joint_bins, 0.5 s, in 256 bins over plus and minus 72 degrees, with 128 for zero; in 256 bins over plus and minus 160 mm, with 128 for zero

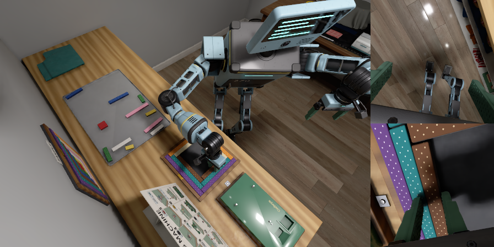R joints 108 45 -71 91 79 -86 91, 603 -250 32, 16 14 -98, -73 -65 -22, 28. L joints 156 37 -92 95 -61 105 -118, 478 182 295, 0 0 -100, 0 -100 0, 110. Torso joints 321. Base. Camera 925 -419 948, -53 3 -85, 2 100 3

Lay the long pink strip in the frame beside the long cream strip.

135 131 126 129 134 105 128 64 128 128 128 128 128 128 128 255 128 128 128 128
